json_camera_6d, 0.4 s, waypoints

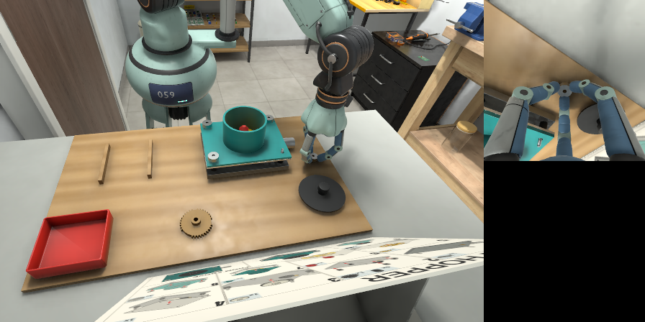R 172 -15 653, -4 71 70, 26 69 -68, 18, tips 0 -17 146, 16 9 146, -14 8 146. Base. Camera 470, 5 -70 -71
{"arm": {"position": [0.172, -0.015, 0.653], "rotation": [0.964, -0.159, 0.215, 0.265, 0.686, -0.677], "gripper": 0.018, "thumb": [0.000, -0.017, 0.146], "index": [0.016, 0.009, 0.146], "middle": [-0.014, 0.008, 0.146]}, "base": [0.000, 0.000, 0.000]}

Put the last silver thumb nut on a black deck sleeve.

{"arm": {"position": [0.172, -0.025, 0.642], "rotation": [0.967, -0.147, 0.208, 0.251, 0.689, -0.680], "gripper": 0.003, "thumb": [0.000, -0.010, 0.143], "index": [0.007, 0.004, 0.142], "middle": [-0.005, 0.003, 0.142]}, "base": [0.000, 0.000, 0.000]}
